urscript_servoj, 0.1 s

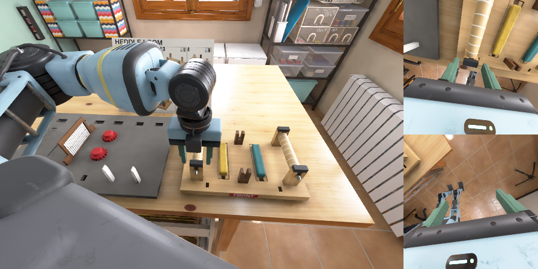R joints 15 114 26 122 -58 95 -141, 326 -378 270, 0 0 -100, 0 -100 0, 110. L joints 114 42 -90 123 96 -91 101, 383 154 119, 0 0 -100, 34 -94 0, 52. Torso joints 472. Base. Head 24 45. Camera 144 33 474, 65 29 -71, 40 -91 0
servoj([0.2595, 1.9893, 0.4471, 2.1247, -1.0120, 1.6533, -2.4582]) # right
rq_move(0) # right
servoj([1.9843, 0.7333, -1.5687, 2.1425, 1.6752, -1.5890, 1.7602]) # left
rq_move(135) # left
set_torso([0.472])
set_base([0.000, 0.000, 0.0000])
set_head([0.4165, 0.7839])

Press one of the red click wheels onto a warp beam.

servoj([0.2573, 1.9912, 0.4476, 2.1247, -1.0115, 1.6515, -2.4578]) # right
servoj([2.0167, 0.7548, -1.5466, 2.1307, 1.7151, -1.6444, 1.6520]) # left
set_base([0.000, 0.000, 0.0001])
